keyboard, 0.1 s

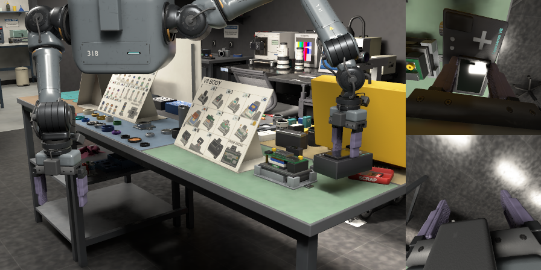R -351 436 1053, 0 100 0, -99 0 15, 94. L 401 385 1262, 0 100 0, 53 0 -85, 53. Base. Camera 1393, 0 26 97, 100 2 0

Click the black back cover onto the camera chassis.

L> a12 r12 w9 e7 x10
